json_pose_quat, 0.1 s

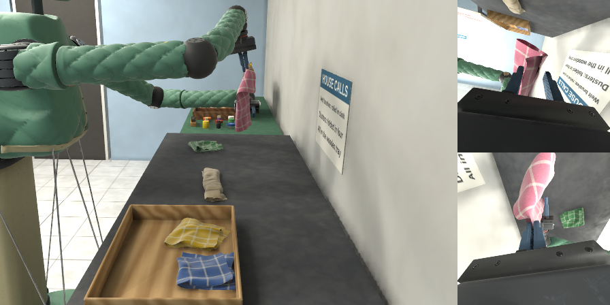R 783 268 1268, 21 14 -97, -97 -10 -22, 3. L 801 286 1072, 1 -99 -17, 100 1 0, 41. Base. Camera 720 -1458 1431, 0 96 -29, 100 1 2
{"right": {"position": [0.783, 0.268, 1.268], "rotation": [0.121, -0.740, 0.661, -0.032], "gripper": 0.003}, "left": {"position": [0.801, 0.286, 1.072], "rotation": [0.456, 0.540, 0.542, -0.453], "gripper": 0.041}, "base": [0.000, 0.000, 0.000]}

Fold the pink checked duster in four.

{"right": {"gripper": 0.004}, "left": {"position": [0.801, 0.287, 1.072], "rotation": [0.456, 0.539, 0.542, -0.455], "gripper": 0.036}}
